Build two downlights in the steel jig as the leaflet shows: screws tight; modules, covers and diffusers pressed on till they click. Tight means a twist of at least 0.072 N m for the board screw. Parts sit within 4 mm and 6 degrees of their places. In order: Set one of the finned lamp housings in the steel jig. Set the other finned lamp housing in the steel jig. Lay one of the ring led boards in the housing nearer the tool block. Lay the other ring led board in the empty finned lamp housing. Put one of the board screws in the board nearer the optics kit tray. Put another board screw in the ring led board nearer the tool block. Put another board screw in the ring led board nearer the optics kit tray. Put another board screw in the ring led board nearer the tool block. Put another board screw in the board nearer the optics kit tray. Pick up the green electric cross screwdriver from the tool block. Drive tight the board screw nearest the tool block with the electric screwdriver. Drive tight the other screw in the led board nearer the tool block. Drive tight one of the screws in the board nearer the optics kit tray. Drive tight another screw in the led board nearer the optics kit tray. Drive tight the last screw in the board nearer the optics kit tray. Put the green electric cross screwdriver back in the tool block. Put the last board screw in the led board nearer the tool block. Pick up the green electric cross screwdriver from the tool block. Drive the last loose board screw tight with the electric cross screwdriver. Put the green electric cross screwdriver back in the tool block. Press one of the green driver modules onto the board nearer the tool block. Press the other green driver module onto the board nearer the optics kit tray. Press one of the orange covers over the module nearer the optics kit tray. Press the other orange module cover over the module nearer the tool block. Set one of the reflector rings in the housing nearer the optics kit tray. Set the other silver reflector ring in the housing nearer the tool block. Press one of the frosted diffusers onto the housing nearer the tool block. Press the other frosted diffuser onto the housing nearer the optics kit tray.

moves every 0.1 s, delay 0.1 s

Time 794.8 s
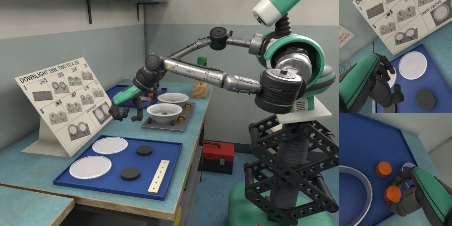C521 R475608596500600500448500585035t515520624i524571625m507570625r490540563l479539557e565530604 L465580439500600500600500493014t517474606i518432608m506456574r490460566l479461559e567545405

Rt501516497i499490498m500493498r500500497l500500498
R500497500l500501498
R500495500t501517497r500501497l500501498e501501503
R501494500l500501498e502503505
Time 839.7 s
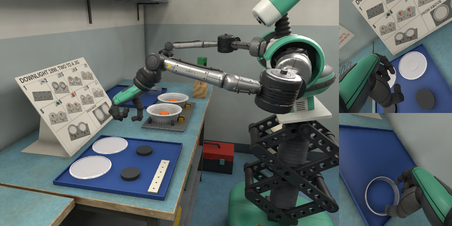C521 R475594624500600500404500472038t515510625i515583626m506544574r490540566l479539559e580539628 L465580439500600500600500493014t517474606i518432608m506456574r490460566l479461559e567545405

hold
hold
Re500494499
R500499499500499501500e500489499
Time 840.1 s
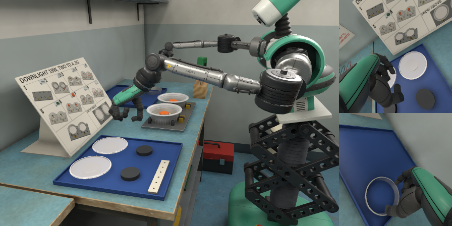C521 R475594624500600500404500472038t515510625i515583626m506544574r490540566l479539559e580539628 L465580439500600500600500493014t517474606i518432608m506456574r490460566l479461559e567545405

Re499486498
R500499500e498487497
Re497487496
R500499500e497486495
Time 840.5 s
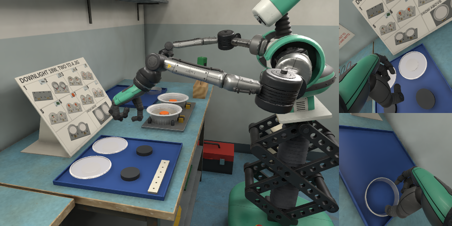C521 R475594624500600500404500471038t515510625i515583626m506544574r490540566l479539559e580534627 L465580439500600500600500493014t517474606i518432608m506456574r490460566l479461559e567544405

Re497490496
hold
hold
hold
R499509499
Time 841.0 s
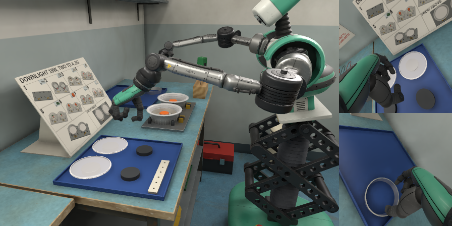C521 R475594624500600500404500471038t515510625i515583626m506544574r490540566l479539559e579530626 L465580439500600500600500493014t517474606i518432608m506456574r490460566l479461559e567544405

R497519497
R498524497
R498522498500501500500
R499518500
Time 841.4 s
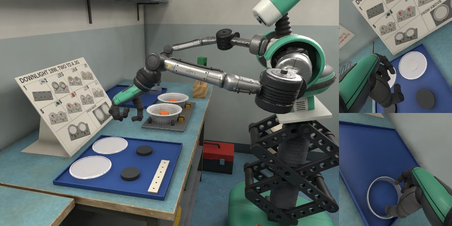C521 R474600623500600500404500471038t515510625i515583626m506544574r490540566l479539559e578534625 L465580439500600500600500493014t517474606i518432608m506456574r490460566l479461559e567544405

R500514500
R501507500
hold
hold
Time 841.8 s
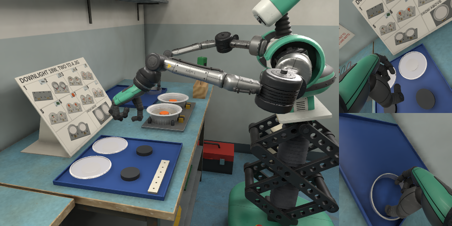C521 R474606623500600500404500472038t515510625i515583626m506544574r490540566l479539559e577537624 L465580439500600500600500493014t517474606i518432608m506456574r490460566l479461559e567544405

Rt498490500i505509500
Rt498489500i505508501
hold
Ri502504500
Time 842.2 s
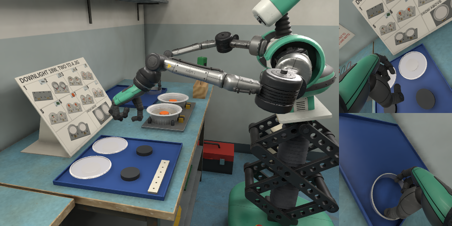C521 R474606623500600500404500472050t514502625i520590626m506544574r490540566l479539559e577537624 L465580439500600500600500493014t517474606i518432608m506456574r490460566l479461559e567544405

Rt499497499i501507499
Rt499495499i502510499
Rt498493498i501511498
Rt497490498i501513497
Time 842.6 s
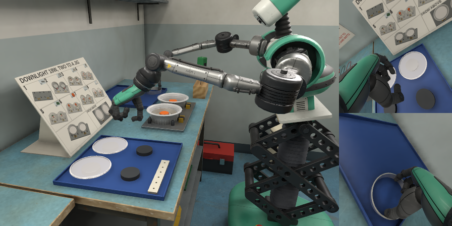C521 R474606623500600500404500472050t513503625i521592627m506544574r490540566l479539559e577537624 L465580439500600500600500493014t517474606i518432608m506456574r490460566l479461559e567544405

Rt497488498i500513497
Rt497486498
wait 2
R500499500
R500498500
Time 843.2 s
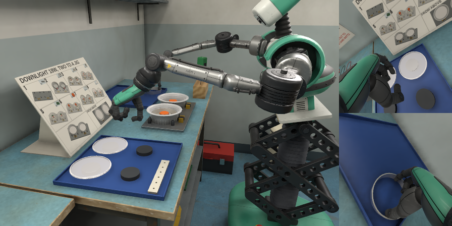C521 R474606623500600500404500472050t511503625i521592627m506544574r490540566l479539559e577537624 L465580439500600500600500493014t517474606i518432608m506456574r490460566l479461559e567544405

R500496500
R500495500
R500494500
R500493500
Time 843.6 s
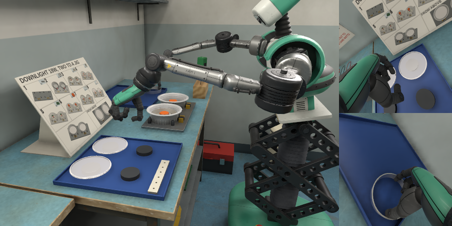C521 R474605623500600500404500472050t511503625i521592627m506544574r490540566l479539559e577536624 L465580439500600500600500493014t517474606i518432608m506456574r490460566l479461559e567544405

hold
hold
R501499500
hold
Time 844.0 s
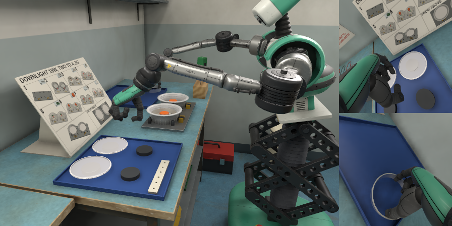C521 R474604623500600500404500472050t511503625i521592627m506544574r490540566l479539559e577536624 L465580439500600500600500493014t517474606i518432608m506456574r490460566l479461559e567544405

hold
hold
R501492499500499500500e500494500
R502484496500498500500e502488501
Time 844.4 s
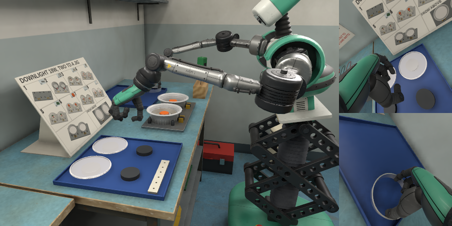C521 R474603623500600500404500472050t511503625i521592627m506544574r490540566l479539559e577535625 L465580439500600500600500493014t517474606i518432608m506456574r490460566l479461559e567544405

R507478484500493500500e507485505
R513479472500487500500e510486508
R516480463500483500500e509486507
R518482459500481500500
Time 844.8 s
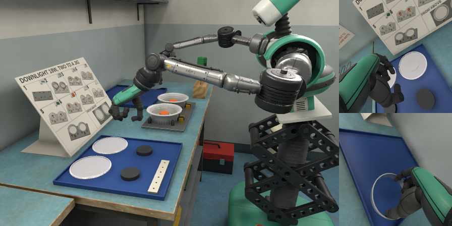C521 R477595615500600500408500460050t511503625i521592627m506544574r490540566l479539559e580530627 L465580439500600500600500493014t517474606i518432608m506456574r490460566l479461559e567544405

R519485456499480499500
R520488456499480499500
R520492455500480500500e502495501
R520494455500480500500e500495499
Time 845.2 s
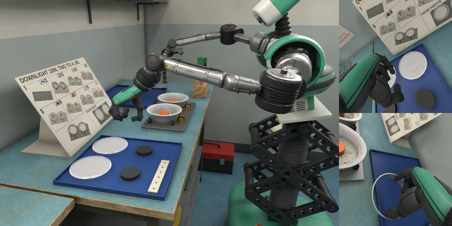C521 R486589597500600500423500436050t511503625i521592627m506544574r490540566l479539559e583526629 L465580439500600500600500493014t517474606i518432608m506456574r490460566l479461559e567544405

R520497454499480499500e498498497
R520500454499480499500e495502496
R520498453500480500500e495500495
R521500454500480500500e492501493
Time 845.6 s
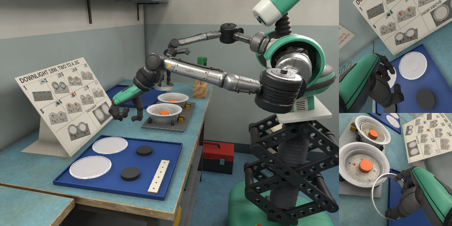C521 R494588578500600500445500416050t511503625i521592627m506544574r490540566l479539559e583525628 L465580439500600500600500493014t517474606i518432608m506456574r490460566l479461559e567544405

R520499455500481500500e490501491
R518500458500482499500t501504500i500501500e491501490
R515502465499485500500e491503491
R510503477499490500500
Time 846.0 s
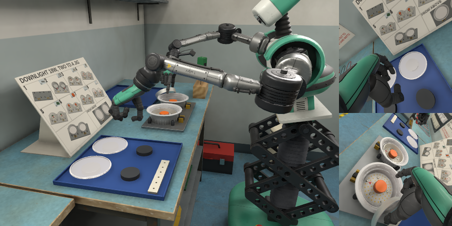C521 R502588560500600501469500405064t510494623i521604625m506544574r490540566l479539559e579525624 L465580439500600500600500493014t517474606i518432608m506456574r490460566l479461559e567544405

R505502491t501503501
hold
R500500501
hold
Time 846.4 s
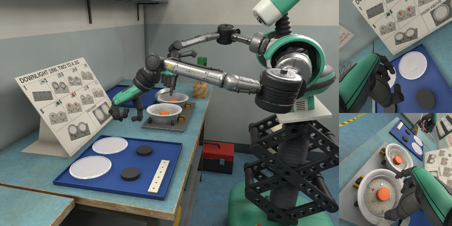C521 R504589556500600500475500403058t511499624i521601625m506544574r490540566l479539559e578526623 L465580439500600500600500493014t517474606i518432608m506456574r490460566l479461559e567544405

R501496500t504503500i494494500
R501486500t504508500i494488500
R500476500500501499500t503510500i495486500
R499474501500506497500t501511500i498488500
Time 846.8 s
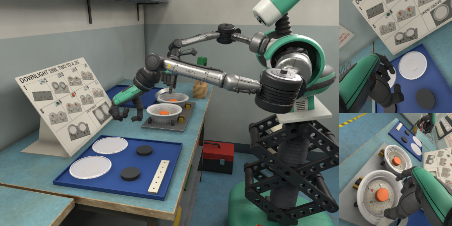C521 R504585556500600500475500403049t514504624i516593626m506544574r490540566l479539559e578525623 L465580439500600500600500493014t517474606i518432608m506456574r490460566l479461559e567544405

R498478503501511495500t501511500i500488500
R497488505501515493500t500511500i500488500e503485497
R497495505500517492500t500509500i500488500
R497499505500517492500t500509500i500488500
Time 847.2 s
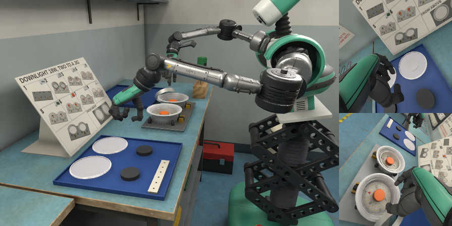C521 R503578558508600500459503409028t515517625i515578626m506544574r490540566l479539559e579520622 L465580439500600500600500493014t517474606i518432608m506456574r490460566l479461559e567544405

R497500505501517491500t500508500i500489500
R497499505501517491500t500507500i500494500
R497499506501517492500t500504500i500496500
R497499506501517492500t500501499i500497499e500491495
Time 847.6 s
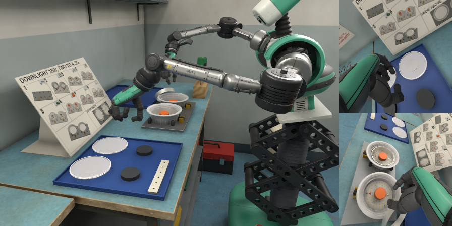C521 R503578559519598498441510420015t515525625i515567626m506544574r490540566l479539559e579517621 L465580439500600500600500493014t517474606i518432608m506456574r490460566l479461559e567544405

R497499505501517492500t501506498i501492498m500500499r500500499l500500499e500488493
R497499505501517492500t500501500i500499500m500500501r500499500l500500501e499493495
R497499506501517492500i500502501r500500501e498500498
R497501506501517492500i499504501m500500501r500500501l500500501
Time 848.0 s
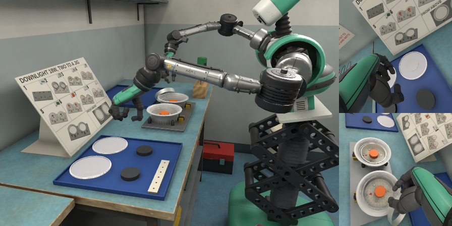C521 R501578562531595492423520440008t515530624i516562625m506543574r490540566l479539559e579513619 L465580439500600500600500493014t517474606i518432608m506456574r490460566l479461559e567544405

R497500506501517492500
R497499506501517492500
R498499506500518491500
R498500506500518491500e498501498
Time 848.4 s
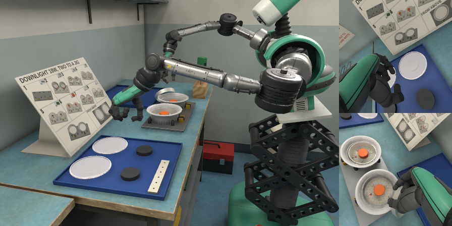C521 R501578564538591486414529458011t515528624i515565625m506543575r490540567l479539560e578513617 L465580439500600500600500493014t517474606i518432608m506456574r490460566l479461559e567544405

R497500506501517492500e497501497
R497500506501517492500
R498500506501517492500
R498499506501517492500
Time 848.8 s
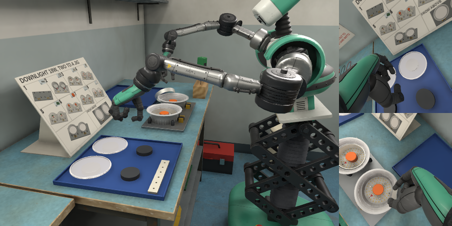C521 R500578566545586475411542484011t515528624i515565625m506543575r490540567l479539560e577513616 L465580439500600500600500493014t517474606i518432608m506456574r490460566l479461559e567544405

R498499506501517492500e497503498
R498500506501517491500
R498500507501517491500
R498499505501517492500
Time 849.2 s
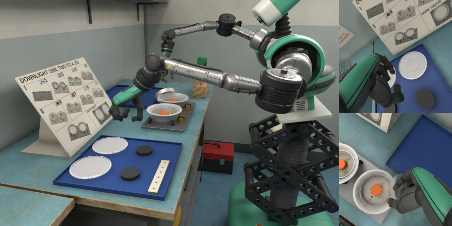C521 R499578569548580464416553507011t515528624i515565625m506543575r490540567l479539560e576513615 L465580439500600500600500493014t517474606i518432608m506456574r490460566l479461559e567544405

R499499506501517492500e497503498
R499500506500517492500e496507500
R499501507500517491500e496504497
R498500507501517491500
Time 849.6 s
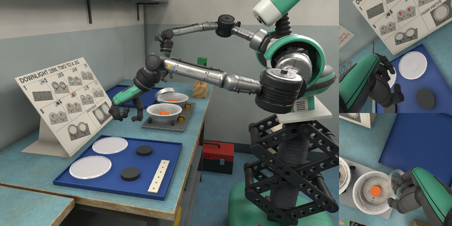C521 R498577571546575453427562527011t515528624i515565625m506543575r490540567l479539560e575514614 L465580439500600500600500493014t517474606i518432608m506456574r490460566l479461559e567544405

R498500506501517492500
R499499505501517492500e496506499
R499500506501517491500
R499500507500517491500
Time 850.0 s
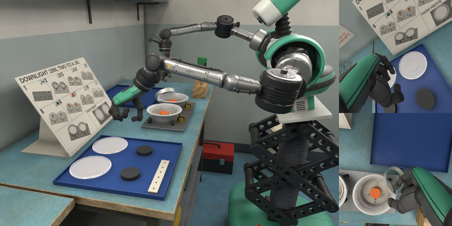C521 R497577573542571443444570545011t515528624i515565625m506543575r490540567l479539560e573515612 L465580439500600500600500493014t517474606i518432608m506456574r490460566l479461559e567544405

R499500506500516492500
R500501505501516492500
R500505504501514493500
R501515501500509495500
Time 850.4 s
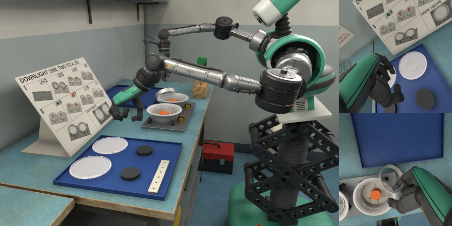C521 R496577575535567434465575557011t515528624i515565625m506543575r490540567l479539560e572517611 L465580439500600500600500493014t517474606i518432608m506456574r490460566l479461559e567544405

R501520498500505498500e498514505
R501514499e499510505
hold
hold
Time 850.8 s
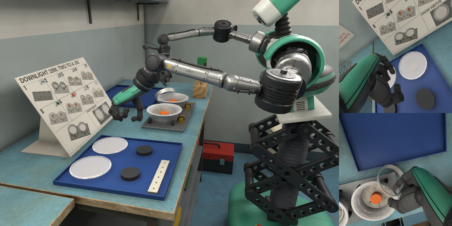C521 R496584575533566432471575559011t515528624i515565625m506543575r490540567l479539560e571521612 L465580439500600500600500493014t517474606i518432608m506456574r490460566l479461559e567545405

hold
R501503497t500501500i500499500
R502508494t500508498i501493498m500500499r500500499l500500499
R503510492501500501500t500503500i500498500
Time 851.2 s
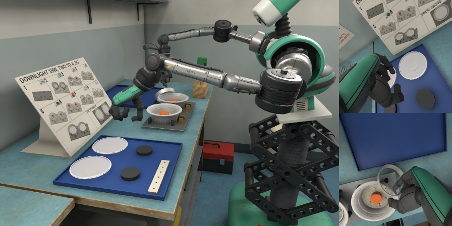C521 R496584574533566432471575559011t515528624i515565625m506543575r490540567l479539560e571521612 L465580439500600500600500493014t517474606i518432608m506456574r490460566l479461559e567545405

R503509492t501507498i501494498
R504508492t501513496i502488496m500500497r500500497l501501498
R504508492t500501500i500499500m500500501r500500501l501500500
R504508492t500505499i500496499m500500499r500500499l500500499
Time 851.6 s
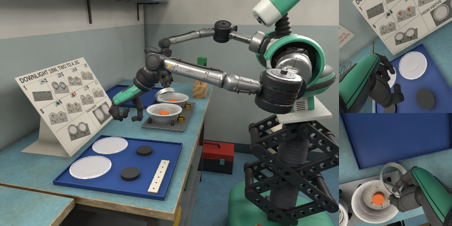C521 R498588570532567433470575560000t516539622i517554622m506544572r490540564l479539558e571522612 L465580439500600500600500493014t517474606i518432608m506456574r490460566l479461559e567545405

R503506494t500502500i500498500m500500497r500500497l500500498
R502504496t499493502i499506502m500500501r500500501l500500501
Rt500490503
Rt500488503m500500502r500500502l500500502
